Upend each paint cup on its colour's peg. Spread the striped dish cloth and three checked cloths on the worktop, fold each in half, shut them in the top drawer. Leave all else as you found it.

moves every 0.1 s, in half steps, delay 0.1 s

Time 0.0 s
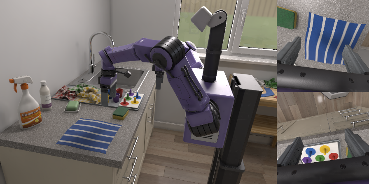C524 R535622550500600500479500402094e584582616 L470620488500600500479500402094e527544430

hold
B501500496
B502500486
B505500471
L500500503 B508500456
R501500504 L500500506 B510500443
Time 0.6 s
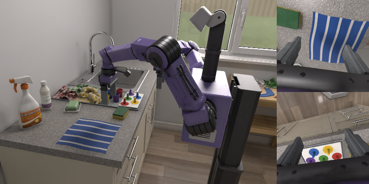C524 R537622553500600500474500403094e588582617 L469619495500600500474500404094e524544433

B511499434
B512499428
R503500500 B513499425
B513499424
L500500500 B513499426
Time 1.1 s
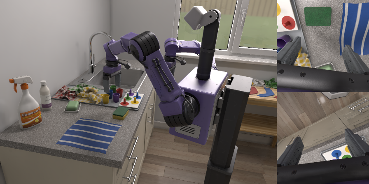C524 R551622568500600500451500413094e614582617 L470619529500600500450500413094e508544453

B512499432
B510499441
B508499452
B506500466
B504500480
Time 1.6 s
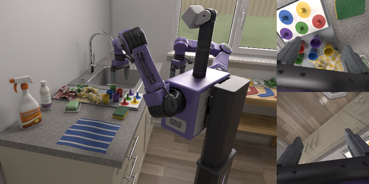C524 R565622578500600500433500426094e639582611 L478620557500600500433500426094e498544476

L499500496
R496500498 L498500494
hold
hold
hold
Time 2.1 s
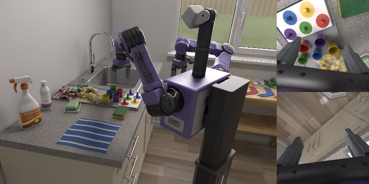C524 R566622578500600500431500427094e643582609 L479620559500600500431500428094e497544480

hold
R500500500500500500466 L497500497507502499472
L496500493514506498500
L495500488520510498500
L495500486523512499500
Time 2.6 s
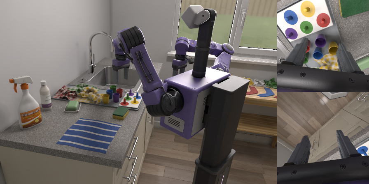C524 R566622579500600500431500427060e643582609 L478620559501600504430504429066e496544478

L494498484527512497500
R497500500 L493498483529512496500
R486502499501498501500 L490498480531514496500
R473504497503496503500 L489498475534514496500
R455508495503494503500 L489498472537516497500
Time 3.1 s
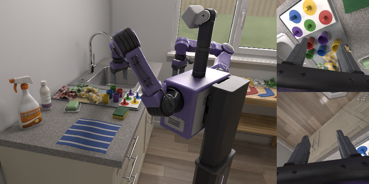C524 R565622578500600500431500427060e642581609 L477619555504597524424518438066e491544464

R442510492504492504500 L488498471537516497500
R431512492502490506500 L488498471539516495500
R421512492504490507500 L489498470539518495500e448568394
R411514490504490507500 L488496468541518495500e440592387
R403516490505490509500 L489496467541520495500e439616386
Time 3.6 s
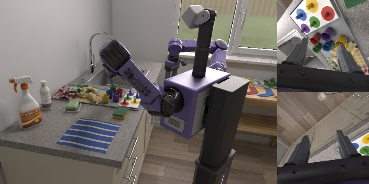C524 R552624577496600502436499423060e632576611 L474619549511587548418536455066e482551444

R395518487505488509500 L488494465543520494500e447632392
R390518488505488509500 L488496465543518494500e458646398
R387518488505488509500 L489494464544518496500e471656408
R383520489504488510500 L489494464543518497500e485660420
R380520486505486512500 L488492462543518497500e500654433
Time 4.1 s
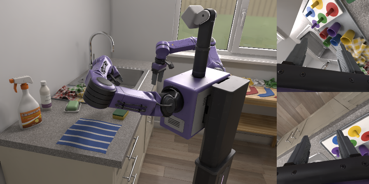C524 R530628575491599505442499418060e612571611 L472618542522567570415549480066e471578422

R379520487505486512500 L487492461541518495500
R379520487506486510500 L487492461541518495500
R379520487506486510500 L490492461541518495500
R382520487506486510500 L491492463541518495500e533586465
R385518487505488512500 L489492464540518494500
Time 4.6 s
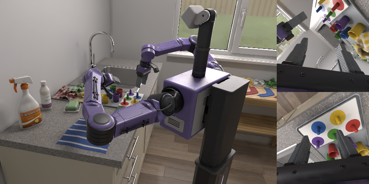C524 R505632572484598508451499413060e591571607 L469616534534543583416554506066e474606410

R389518489504488510500 L491492465539516495500
R394516489505488509500 L489492467537516497500
R401516491505488509500 L492492470534516496500
R408514490505490509500 L493492471531516496500e514534495
R418512492505490509500 L495494473530514498500e512518495
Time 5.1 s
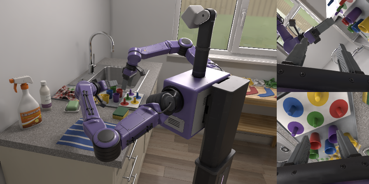C524 R483636570478597509459499409060e573574599 L467615527545519587420552530066e480619406

R428510494504492507500 L494494476527512497500
R438508496504492507500 L496494480524510497500
R452506497502494506500 L497494484521510497500
R469504498 L499496490516506500500
hold
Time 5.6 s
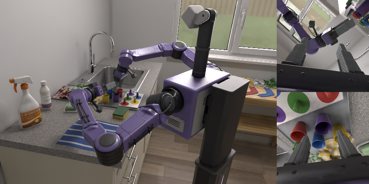C524 R470638569473596510464500407060e563578592 L466613522553502585424546546066e481623405

R496500501501498501500
hold
hold
R500500500
R500504500
R500510500
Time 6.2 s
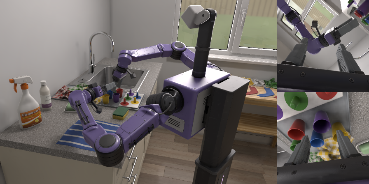C524 R469638569473596511465500406060e562578591 L466613522553500585424545547066e482624405

R500520500 L500500500
R500528500
R497534500
R497540500
R497542500499500501500
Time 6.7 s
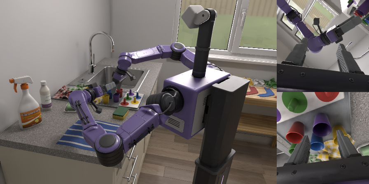C524 R468642569473596511465500406060e562580592 L466613522553500585424545547066e482624405

R500540500
R499536501
R500530500
R500522500
hold
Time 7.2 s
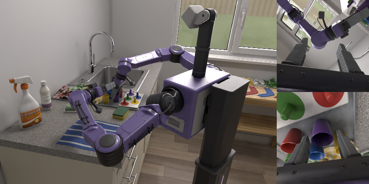C524 R468650569472596510465500406060e561584593 L466613522553500585424545547066e482624405

hold
hold
hold
R500500500500500500497
hold
R500500500500500500497
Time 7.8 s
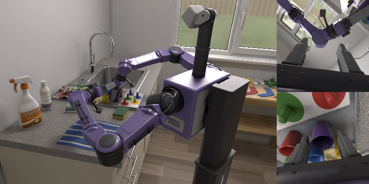C524 R468652569472595510465500406058e561585593 L466613522553500585424545547066e482624405

hold
R500500500500500500497
hold
R500498500500500500497
hold
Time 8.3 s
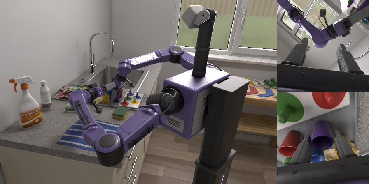C524 R468652569472595510465500406052e560585593 L466613522553500585424545547066e482624405

R500498500500500500497
hold
R501500501500500500497
hold
R501500501500500500497
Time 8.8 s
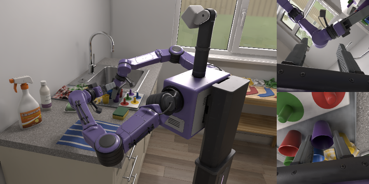C524 R468651569472595510465500406044e560585593 L466613522553500585424545547066e482624405

hold
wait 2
R500488500
R500474500
R500454500
R501440499
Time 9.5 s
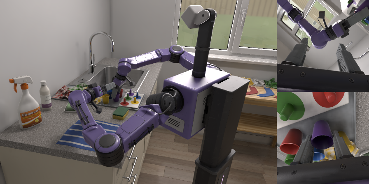C524 R468649569472596510465500406044e561584593 L466613522553500585424545547066e482624405

R501432499
R501430499
R500434500
R500444500500502500500
R503458497494504500500
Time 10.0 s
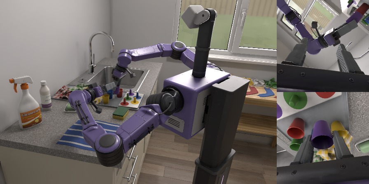C524 R468636569472595510465500406044e562578591 L466613522553500585424545547066e482624405

R504472496487506503500
R507480496480508504500
R510484494476508506500
R513484494471510507500
R513484491468510507500
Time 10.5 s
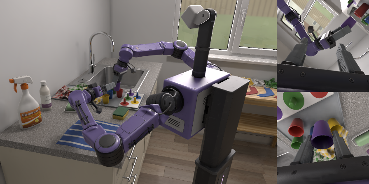C524 R469630568470595501460488409044e565577593 L466613522553500585424545547066e482624405

R515486490464512508500
R515484490464512508500
R518486490461512508500
R518484490460512509500
R519484488458514510500
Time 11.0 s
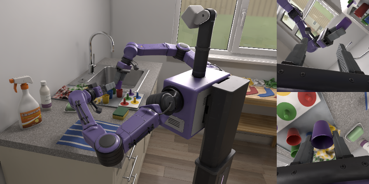C524 R472627565464591480454464419044e571582602 L466613522553500585424545547066e482624405

R519484488457514509500
R520484490457514509500
R520484490455514510500
R522484489455514510500
R522484489455516510500
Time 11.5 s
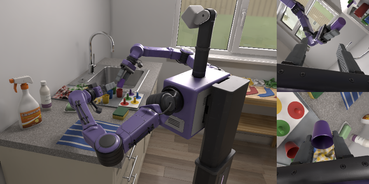C524 R476624563454579458451439438044e580591610 L466613522553500585424545547066e482624405

R520484490455516510500
R520482490455514510500
R520482490455514510500
R519484491455514510500 L501500501
R520486493457514509500 L508500512e491482502
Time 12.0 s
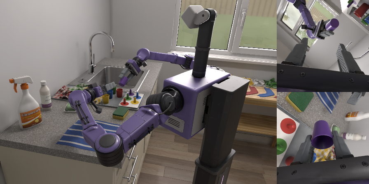C524 R480620561444559442451420466044e590602616 L466613522553500585424545547066e482624405

R519486494457514509500 L518500527e484466503
R519484494460512509500 L529500544499502499500
R517484495460512509500 L538500557
R516486497463512509500 L543500569
R513488497464512508500 L547500574
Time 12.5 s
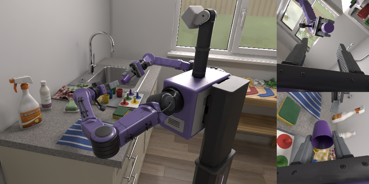C524 R484617559435536434455411496044e599613618 L471613529554500584425545548066e478617407

R513488497468510507500 L545500572
R511490498471510507500 L544500571e460406554
R510492499474508507500 L538502560e469428549
R509492498478508506500 L531502550
R504494499484506503500 L519502531
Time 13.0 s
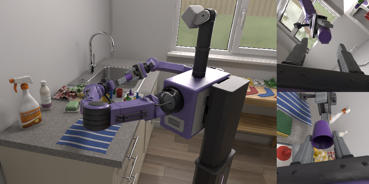C524 R487615559428518433460410519044e605621618 L480613543554501584425546548066e469597416

hold
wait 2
L500498500
hold
hold
L505500506
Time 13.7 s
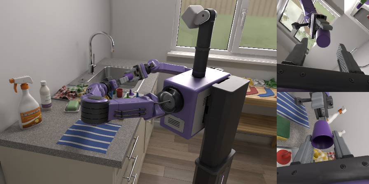C524 R487614559427514434461411524044e607624617 L481613546554500584425546548066e468594420

L508500512
L513500521
L517500528
L521500532
L522500534
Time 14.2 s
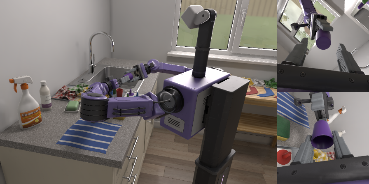C524 R487614559427514434461411524044e607624617 L483613549554500584425546548066e466592423

L522498534501498499500
L521498532
L518500529
L514500522
L509500513
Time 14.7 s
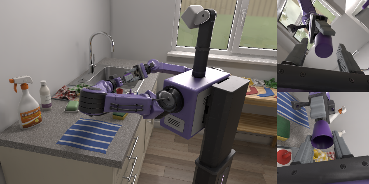C524 R487614559427514434461411524044e607624617 L488613556553500585425546547066e464589429

hold
L501500501
hold
hold
L500500500500500500497
hold
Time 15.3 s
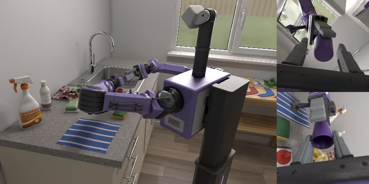C524 R487614559427514433461411524044e607624617 L489613558553500585425546547066e463589431

L500500500500500500497
hold
L500500500500500500497
hold
L500500500500500500497
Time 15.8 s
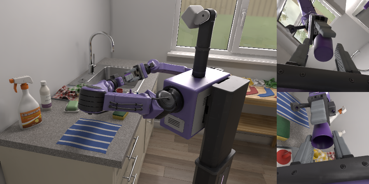C524 R487614559427514433461411524044e607624617 L489613558553500585425546547057e463589431

hold
L500498500500500500497
hold
L500500500500500500497
hold
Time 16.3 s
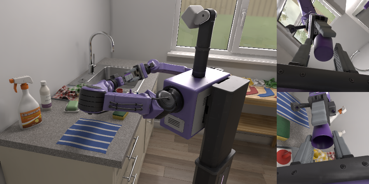C524 R487614559427514433461411524044e607624617 L489613558553500585425546547048e463589431

L501500499500500500497
hold
L500500500500500500497
L500500500
L501500501500500500497
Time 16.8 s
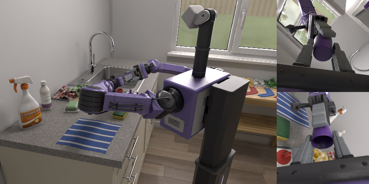C524 R487614559427514433461411524043e607624617 L489613558553500585425546547042e463589431

hold
hold
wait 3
R500500500500500500517
hold
hold
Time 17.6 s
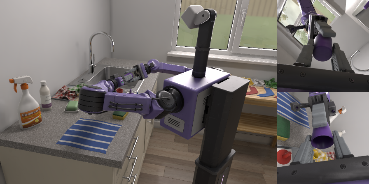C524 R487614559427514433461411524058e607624617 L489613558553500585425546547041e463589431

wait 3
R507500507
R512500516
R522500528
R529500539
R533500546
